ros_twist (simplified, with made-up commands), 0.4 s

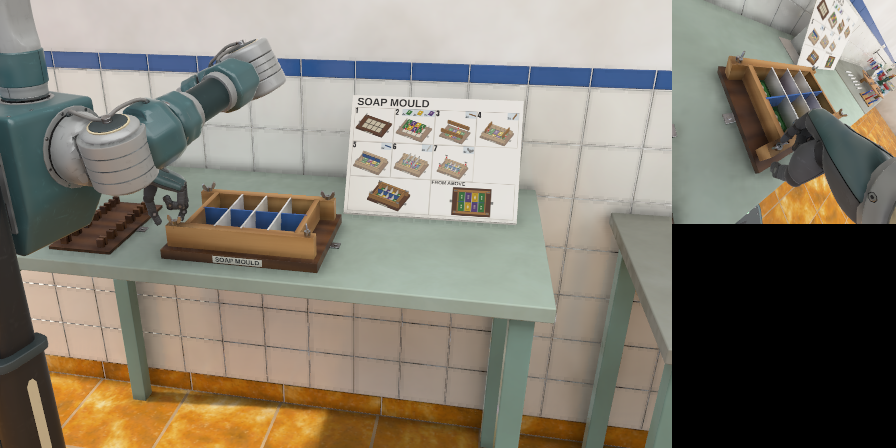R 370 26 92, 0 2 -100, 80 -60 -1, 20, tips 15 22 124, 15 70 126, 6 43 74, -10 40 66, -21 39 59. Base. Camera -636 -881 669, 81 41 -42, 45 -89 -1

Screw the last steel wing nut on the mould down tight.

twist: {linear: {x: -0.087, y: 0.079, z: -0.001}, angular: {x: 0.00, y: 0.00, z: 0.00}}
gripper: {position: 0.020}
thumb: {thumb_x: 0.000, thumb_y: 0.000, thumb_z: 0.000}
index: {index_x: 0.002, index_y: 0.003, index_z: 0.000}
middle: {middle_x: 0.000, middle_y: 0.000, middle_z: 0.000}
ring: {ring_x: 0.000, ring_y: 0.000, ring_z: 0.000}
little: {little_x: 0.000, little_y: 0.000, little_z: 0.000}
cmd_vel: {linear: {x: 0.000, y: 0.000}, angular: {z: 0.000}}
